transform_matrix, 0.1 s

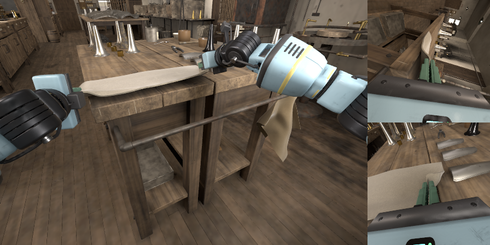R 812 -429 901, 91 -3 -41, -2 -100 3, 4. L 776 -4 892, 93 -30 -21, 20 -7 98, 3. Camera 268 -43 1080, 73 -41 -55, -49 -87 0
right matrix: 0.411 -0.021 0.911 0.812 0.018 -0.999 -0.031 -0.429 0.912 0.029 -0.410 0.901; gripper: 0.004
left matrix: 0.313 0.201 0.928 0.776 0.950 -0.072 -0.304 -0.004 0.006 0.977 -0.213 0.892; gripper: 0.003

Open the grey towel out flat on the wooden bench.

right matrix: 0.463 0.016 0.886 0.787 0.031 -1.000 0.002 -0.429 0.886 0.026 -0.463 0.885; gripper: 0.003
left matrix: 0.313 0.218 0.924 0.748 0.950 -0.076 -0.304 -0.004 0.004 0.973 -0.231 0.875; gripper: 0.000
